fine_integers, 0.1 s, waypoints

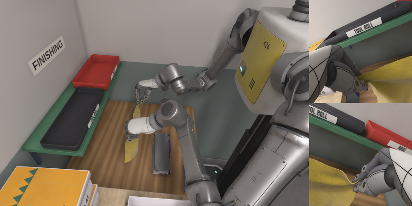R 541 -104 281, 22 15 -96, 96 -22 18, 0, tips 18 46 135, 25 57 136, 6 50 133, -11 51 131. L 542 113 282, 22 -16 -96, -96 -23 -19, 0, tips 17 -43 136, 18 -57 136, 7 -48 68, -11 -46 60. Base. Camera 437 574 885, 3 -75 -66, -100 -8 4
54143,-10389,28144,24058,19458,4154,0,1768,4601,13522,2529,5661,13640,577,4991,13321,-1108,5108,13110,54203,11278,28196,-24072,19412,-4292,0,1714,-4289,13566,1784,-5711,13608,670,-4838,6787,-1071,-4623,6001,0,0,0

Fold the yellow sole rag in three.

54154,-10395,28179,24013,19459,4171,0,2026,6663,12667,2194,4279,13122,641,4895,13330,-1109,5136,13083,54254,11285,28118,-24031,19449,-4320,0,1962,-6432,12766,2093,-3744,12833,668,-4789,6827,-1068,-4603,6024,9,-1,0
